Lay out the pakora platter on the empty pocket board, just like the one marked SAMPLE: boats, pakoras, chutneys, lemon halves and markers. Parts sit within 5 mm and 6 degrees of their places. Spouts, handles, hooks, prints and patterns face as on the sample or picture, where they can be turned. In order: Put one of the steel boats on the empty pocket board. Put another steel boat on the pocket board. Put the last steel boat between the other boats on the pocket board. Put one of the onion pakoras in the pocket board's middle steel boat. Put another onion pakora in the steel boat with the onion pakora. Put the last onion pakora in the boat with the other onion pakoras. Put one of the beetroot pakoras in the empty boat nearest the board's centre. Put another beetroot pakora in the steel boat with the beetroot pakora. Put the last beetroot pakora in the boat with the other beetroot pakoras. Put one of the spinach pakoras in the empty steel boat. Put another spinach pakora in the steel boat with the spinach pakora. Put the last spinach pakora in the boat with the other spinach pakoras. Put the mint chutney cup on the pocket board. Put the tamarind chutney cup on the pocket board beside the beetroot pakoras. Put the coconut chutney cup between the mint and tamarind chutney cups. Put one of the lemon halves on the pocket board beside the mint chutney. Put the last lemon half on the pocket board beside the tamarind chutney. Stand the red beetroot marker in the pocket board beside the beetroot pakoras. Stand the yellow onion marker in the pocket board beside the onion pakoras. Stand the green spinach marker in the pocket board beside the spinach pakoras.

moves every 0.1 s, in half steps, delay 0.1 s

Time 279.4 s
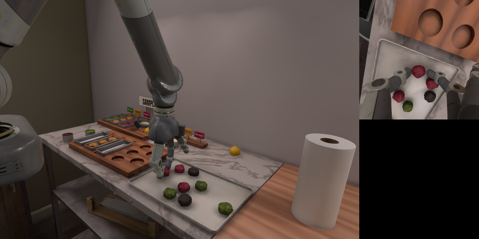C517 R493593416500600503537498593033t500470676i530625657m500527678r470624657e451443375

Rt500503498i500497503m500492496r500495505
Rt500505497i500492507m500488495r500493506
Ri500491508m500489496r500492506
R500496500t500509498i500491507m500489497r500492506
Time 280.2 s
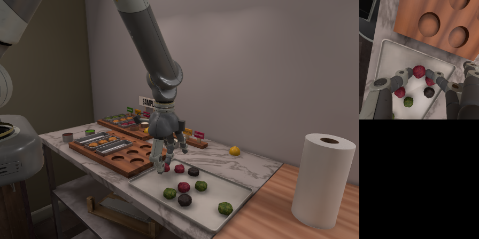C517 R492587416501600503537497593029t500473676i530610668m500525678r470611668e448440373

R432464568i500494503r500492505
R424484576i500495503r500492504
R422496578i500496502
R422500578500502500500i500496502r500496502
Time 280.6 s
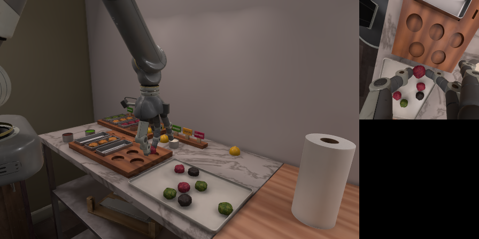C517 R479579430501600502537497593029t500473676i530602673m500525678r470601674e437435378

R419500579r500496502
R419500579i500497501
R423504576
R428508571i500497501r500499500
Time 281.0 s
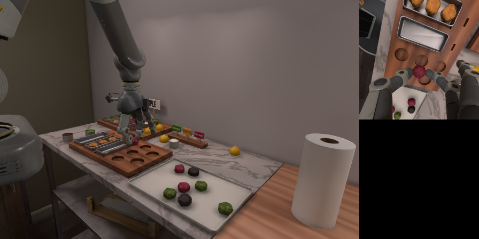C517 R461579447501600502538498593029t500473676i530598675m500525678r470595676e433435387

R445514554
R466518534
R485512516
hold
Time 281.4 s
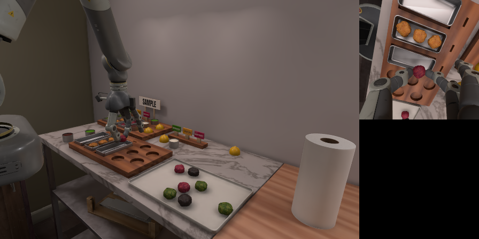C517 R449582459501600502538498593029t500473676i530596676m500525678r470594676e432438396

hold
hold
hold
R500500500500502500500
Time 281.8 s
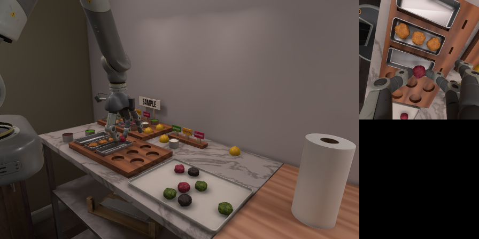C517 R448582460501600502538498593029t500473676i530595676m500525678r470594676e432438396

hold
hold
R498508495
R495518492
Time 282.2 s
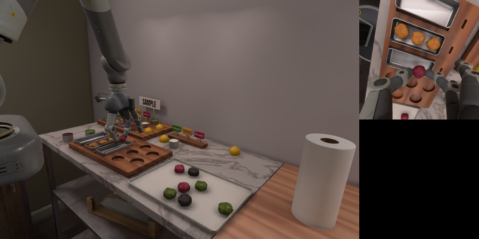C517 R448583460501600502539497592029t500473676i530595676m500525678r470594676e432438396

R496524494
R499524497
R500524500
R500522500
